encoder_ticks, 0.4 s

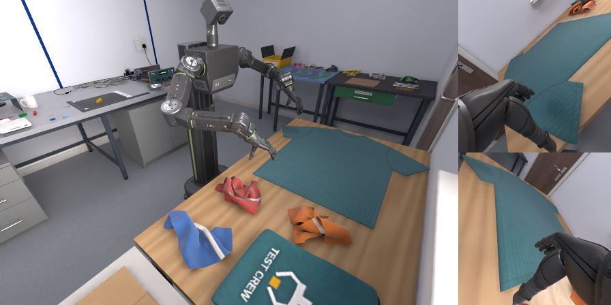R joints 48 54 -53 89 80 -55 -23, 562 -259 872, 0 0 -100, 70 71 0, 81, tips 13 -10 103, 18 89 104, 3 90 105, -11 90 102, -24 88 86. L joints 17 65 -29 126 45 -65 42, 451 252 896, -3 -9 -100, -99 14 2, 81, tips 13 10 103, 18 -89 104, 3 -90 105, -11 -90 102, -24 -88 86. Torso joints 725. Base. Camera 975 -952 1412, -55 63 -54, 77 64 -3
2590,2664,1440,3058,2959,1427,1791,81,13,-10,103,18,89,104,3,90,105,-11,90,102,-24,88,86,2238,2782,1718,3487,2561,1309,2532,81,13,10,103,18,-89,104,3,-90,105,-11,-90,102,-24,-88,86,725,0,0,2048

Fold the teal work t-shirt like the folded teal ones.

2590,2664,1440,3058,2960,1426,1791,81,13,-10,103,18,89,104,3,90,105,-11,90,102,-24,88,86,2395,2801,1486,3482,2475,1339,2609,81,13,10,103,18,-89,104,3,-90,105,-11,-90,102,-24,-88,86,724,0,0,2048
